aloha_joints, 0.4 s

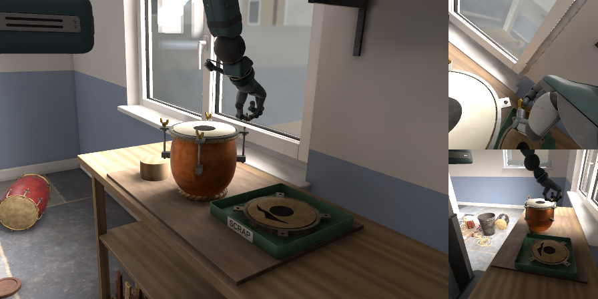R joints -13 60 100 -17 12, 628 155 1034, -1 12 -99, 100 6 0, 2, tips 18 34 106, 18 57 109, 6 44 63. Torso joints 939. Camera -34 -671 1274, 55 78 -30, 82 -57 4
[-0.229, 1.048, 1.742, -0.302, 0.208, 0.02, 0.018, 0.034, 0.106, 0.018, 0.057, 0.109, 0.006, 0.044, 0.063, 0.939]

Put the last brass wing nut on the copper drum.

[-0.279, 1.080, 1.655, -0.248, 0.212, 0.00, 0.017, 0.038, 0.104, 0.020, 0.051, 0.105, 0.006, 0.045, 0.063, 0.939]
